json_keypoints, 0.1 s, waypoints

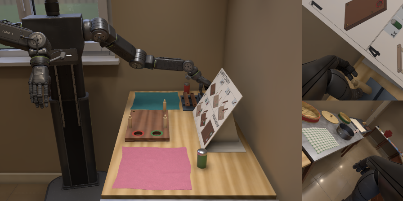R 571 13 328, 0 0 -100, 100 0 0, 81, tips 13 -10 103, 18 89 104, 3 90 105, -11 90 102, -24 88 86. L 80 791 85, 3 7 -100, -44 -89 -7, 26, tips 13 -21 104, 20 -59 106, 5 -59 105, -8 -34 55, -18 -32 50. Base. Camera 1558 217 700, -91 15 -38, 18 98 -2
{"right": {"points": [570.9, 13.7, 447.9, 520.3, 13.4, 328.0, 620.9, 13.4, 327.8], "thumb": [12.5, -10.3, 103.3], "index": [17.8, 89.0, 104.3], "middle": [3.3, 89.6, 105.3], "ring": [-10.5, 89.9, 102.2], "little": [-23.7, 87.8, 85.8]}, "left": {"points": [75.6, 783.4, 204.2, 69.4, 770.8, 82.9, 89.7, 811.8, 86.3], "thumb": [12.9, -20.6, 104.4], "index": [20.2, -58.9, 105.5], "middle": [5.4, -59.2, 105.4], "ring": [-8.4, -34.3, 55.3], "little": [-18.2, -32.3, 49.9]}, "base": [0.0, 0.0, 0.000]}

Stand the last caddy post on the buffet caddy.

{"right": {"points": [570.7, 13.0, 447.9, 520.2, 12.8, 328.0, 620.8, 12.8, 327.9]}, "left": {"points": [75.6, 784.3, 187.3, 71.2, 775.6, 66.3, 87.6, 808.1, 68.9], "thumb": [12.9, -24.1, 104.4], "index": [20.2, -52.8, 105.6], "middle": [5.4, -54.0, 105.4], "ring": [-8.5, -34.4, 55.0], "little": [-17.9, -32.4, 50.0]}, "base": [-0.3, 0.1, -0.001]}
